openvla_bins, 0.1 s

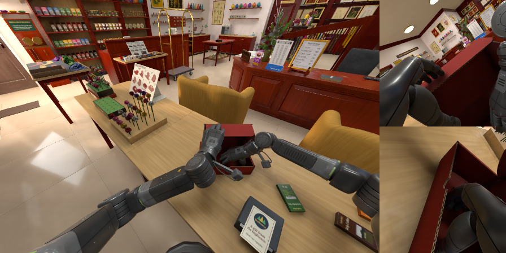R 220 209 656, 4 76 65, -99 -6 14, 70, tips 15 4 124, 20 89 125, 4 89 125, -13 90 121, -28 90 109. L 125 64 555, 26 16 95, -28 96 -9, 84, tips 15 2 124, 21 -95 126, 4 -99 124, -13 -96 122, -28 -95 107. Base. Head 2 38. Camera 1399, 0 -77 -64

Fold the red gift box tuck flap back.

128 128 128 128 128 128 190 128 128 128 129 129 128 128 128 128 128 128 128 128 128 128 128 129 131 128 128 128 211 128 128 128 128 128 128 128 128 128 128 128 128 128 128 128 128 128 128 128 128
